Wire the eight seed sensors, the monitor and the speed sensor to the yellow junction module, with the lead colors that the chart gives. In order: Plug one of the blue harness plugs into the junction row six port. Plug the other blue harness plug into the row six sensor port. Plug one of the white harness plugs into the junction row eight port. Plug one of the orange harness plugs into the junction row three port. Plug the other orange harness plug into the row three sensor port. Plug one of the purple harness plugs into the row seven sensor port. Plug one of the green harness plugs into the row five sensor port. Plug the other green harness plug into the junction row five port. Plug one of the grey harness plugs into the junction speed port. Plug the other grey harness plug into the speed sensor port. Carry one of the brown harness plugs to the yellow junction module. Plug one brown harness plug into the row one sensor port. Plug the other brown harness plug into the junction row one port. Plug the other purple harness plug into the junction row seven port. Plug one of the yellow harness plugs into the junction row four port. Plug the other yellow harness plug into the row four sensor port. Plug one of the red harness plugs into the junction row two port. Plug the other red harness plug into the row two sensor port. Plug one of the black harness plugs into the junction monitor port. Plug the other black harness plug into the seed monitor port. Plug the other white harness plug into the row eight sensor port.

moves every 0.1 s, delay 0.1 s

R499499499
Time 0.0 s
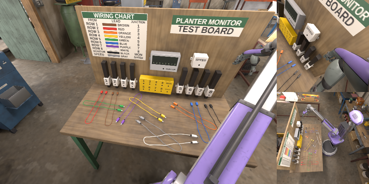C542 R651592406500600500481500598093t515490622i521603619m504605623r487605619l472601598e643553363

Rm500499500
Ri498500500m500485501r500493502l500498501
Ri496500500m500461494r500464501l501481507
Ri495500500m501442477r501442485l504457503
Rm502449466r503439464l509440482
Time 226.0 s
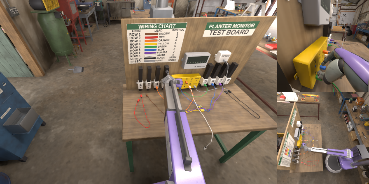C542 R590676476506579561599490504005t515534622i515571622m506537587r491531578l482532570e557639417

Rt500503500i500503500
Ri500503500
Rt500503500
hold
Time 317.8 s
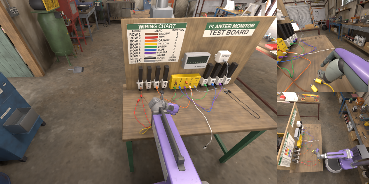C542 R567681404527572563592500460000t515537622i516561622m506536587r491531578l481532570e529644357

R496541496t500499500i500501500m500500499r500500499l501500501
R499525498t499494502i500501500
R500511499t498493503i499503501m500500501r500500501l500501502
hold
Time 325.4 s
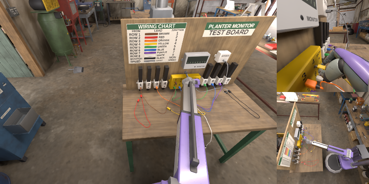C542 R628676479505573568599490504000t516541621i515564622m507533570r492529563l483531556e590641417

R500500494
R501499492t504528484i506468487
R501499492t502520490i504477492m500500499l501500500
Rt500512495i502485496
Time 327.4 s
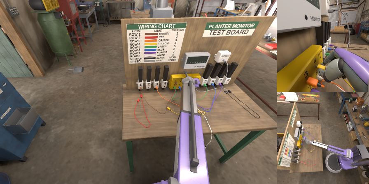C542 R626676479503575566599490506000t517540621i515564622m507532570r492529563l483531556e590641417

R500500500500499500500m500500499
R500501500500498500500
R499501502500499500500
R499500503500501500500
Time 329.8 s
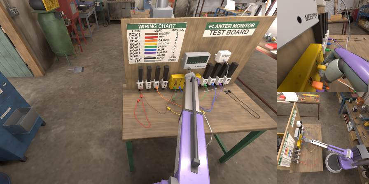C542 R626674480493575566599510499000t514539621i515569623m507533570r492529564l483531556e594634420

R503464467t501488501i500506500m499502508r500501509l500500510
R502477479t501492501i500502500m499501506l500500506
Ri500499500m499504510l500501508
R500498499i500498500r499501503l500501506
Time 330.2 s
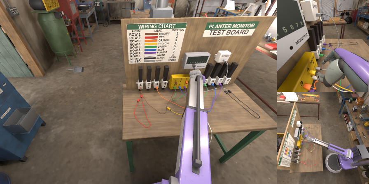C542 R627660468493575566599510499013t515526622i515576623m506533577r492530572l482531564e594622409

Ri500497500m500503507r499501503l500501506
Ri500497500m500501503r500501503l500501502
Ri499497500r500501502l500501502
B497502499
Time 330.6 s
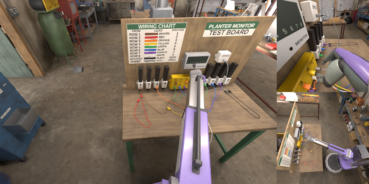C542 R627660468493575566599510499015t515525622i515573623m506536586r491531577l482532569e594622409

Ri500499500 B488506498
Ri500499500 B479510497
B479510496
B488505498
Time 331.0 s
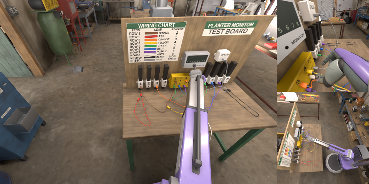C542 R627660467493575566599510499014t515525622i515571623m506536586r491532578l482532570e594621408

hold
hold
hold
hold
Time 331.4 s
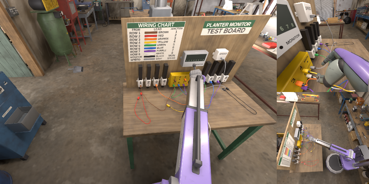C542 R627660468493575566599510499014t515525622i515571623m506536586r491532578l482532570e594622408

hold
hold
hold
R492501492500496500500
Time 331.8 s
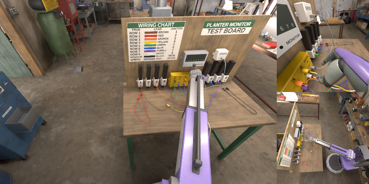C542 R627660468493575566599510499014t515525622i515571623m506536586r491532578l482532570e594622409

R483504484499492499500
R471509472499487498500
R462512465499482498500
R457514460499479498500
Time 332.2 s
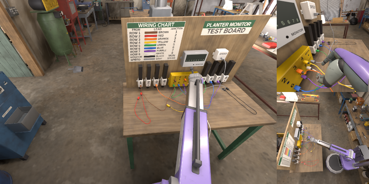C542 R618663460486576564599509512014t515525622i515571623m506536586r491532578l482532570e591623401

R457514460499479498500t500501500i500499500
R456514460499479498500t500505500i500495500
R456514460498479498500t500508500i501492499
R456514459498478498500t500510500i501490499
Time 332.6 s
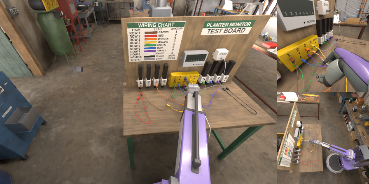C542 R597670442469578554590505544008t515529622i515566623m506536586r491532578l482532570e581630376

R457514460499478498500t501503499i501496500
R457516461500479498500t502513495i502487497m500499497r500499496l501500498
R460521465500481498500t500501500i499504500m500500501r500499500l500500501
R473537477500487499500t499500501i499502500m500500501
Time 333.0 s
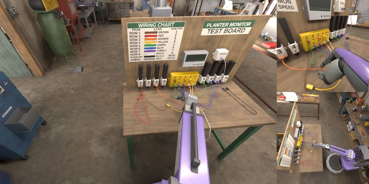C542 R579677426458580544574502568000t516539619i517556621m506536585r491531577l482532569e574635359

R489549490499493500500i500502500r500500501
R498543497t501510496i503484496m500500498r500500498l501500499
R500526499t500500501i499508501m500501500r500501500l501501500
R500510499500500500500t500499501i498509502
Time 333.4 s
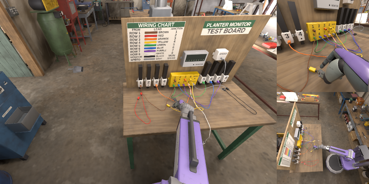C542 R576693423455580541569502572000t516540620i518553620m506536586r491531578l482532570e573647357

Ri498508502m500500501
R501500499i500496500l500500501
Rt501513495i502485496m500499498r500499498l500500499
R499500501t500500501i500499500m500500501r500499499l500500501
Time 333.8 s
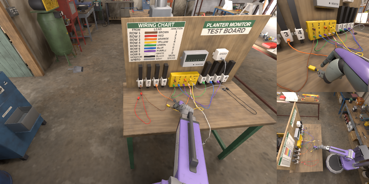C542 R576694423456580541569502572000t515537622i516561622m506536587r491532578l482532570e573649358

R494502508500501500500t500498501i500501500m500500501
R490504516500502500500m500500501
R487505520500502500500
R487505519t500496500i500503501
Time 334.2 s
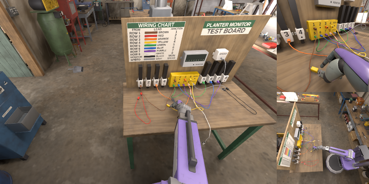C542 R573696427456580541571502571000t515537622i516559621m506536587r492531578l482532571e571650361

R492505512500501500500t500492500i499507501
R497505505t500491500i499508501
R500503500
R500502499
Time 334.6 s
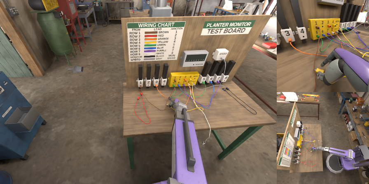C542 R571698432457580542571502570008t515529622i515567623m506536587r492531578l482532571e568652366

R500502499
R500503500
R500504500
R499506500
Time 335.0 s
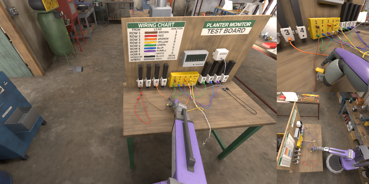C542 R570700432457580542571502570009t515528622i515567623m506536587r492531578l482532571e568654366

R499508500
R499508501t500502500i500497500
R500505500t500506500i501494499
R500502500
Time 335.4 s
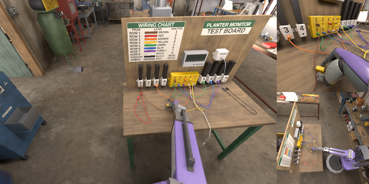C542 R570703432457580542571502570008t515529622i515566623m506536587r492531578l482532571e568656367

Rt500505500
Rt500504500i500501500
Rt499504500i499502501
Rt499499500
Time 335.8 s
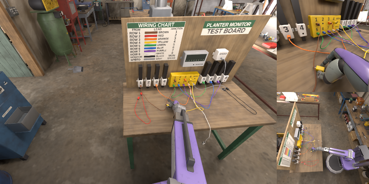C542 R570703432457580542571502570001t516534622i516563622m506536587r492531578l482532571e568656367

hold
Ri500498500
Ri501496499
R500500499t500499500i501495499
hold
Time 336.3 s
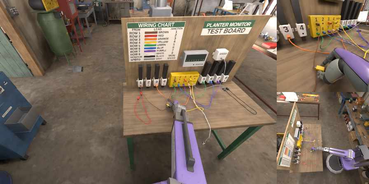C542 R570703432457580542571502570001t515533622i516562622m506536587r492531578l482532571e568656367

Rt501511496i501494499m500499498r500500498l501500499
Rt502523490i503483495m500498496r500499496l501499496
R500499500t503527487i504478492m500498496l502499496
R500498500t501516494i502483495m500498496r500499496l502499496
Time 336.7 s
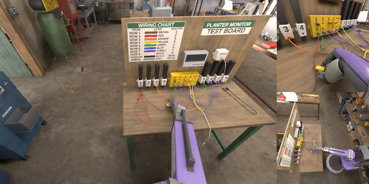C542 R570703432457580542571502570000t516537621i517561622m506535584r492531576l482532568e568657367

Rt501512496i500485496m500498496r500499496l502500496
Rt503512496m501498496r500499496l501499496
Ri501486496m501499496r500499496l501499496
Rt504515494i501488496m500499496r500499496l501499496
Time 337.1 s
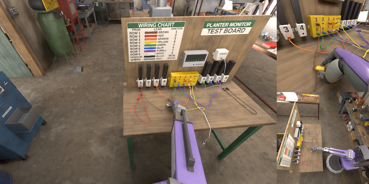C542 R570703432457580542571502570000t515535622i517560622m507533580r492529572l483531563e568656367

Rm500499496r500499496
Ri502489497m500499496r500499496l500500498
R501499499m500499496r500499496l500501498
R503497497
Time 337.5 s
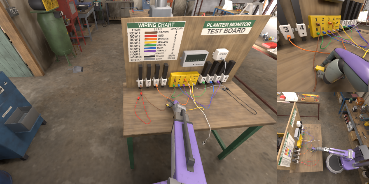C542 R570703432457580542571502570000t516535622i516560622m507532575r492528568l484530559e568656367

R506495494m500500497r500500497l500501499
R508493491
R509490490
R506486493m500501498r500501498
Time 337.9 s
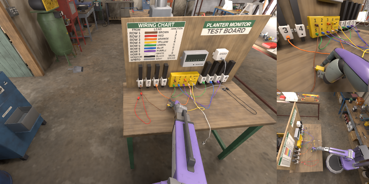C542 R572701430457580542571502570000t516535622i517560622m507531572r492528565l483531557e570654364

R503481498500501500500
R500466503500505499500
R499451508501510499500
R495454521501518498500t503517493i502486496r499500498l501500500
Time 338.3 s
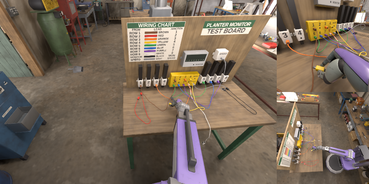C542 R574693429458580543573502568000t516535622i517560622m507532570r492529565l483531557e569648363

R490467535502525497500t503521490i502482494
R486482549503529496500t503525488i503478492
R483492557503532495500t504528486i505474490
R484500561503531494500t505530484i505470487
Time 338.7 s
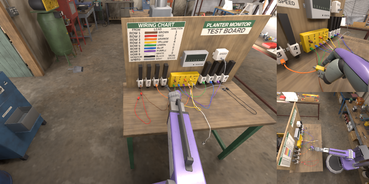C542 R571678442477580555591498542000t516536621i517560622m507532570r492529564l483531556e556637376

R486504561502528494500t506531483i502467484
R492515558502519496500i505468485
R498526552
R502525538t507532482
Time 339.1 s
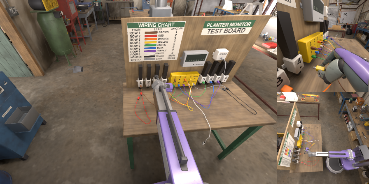C542 R567682470506579561599490504000t515536621i516560622m507532570r492529564l483531556e538644413

R501514522500500500500
R500504509
Rt506531483i506469486
Rt504523489i503477492r500500498
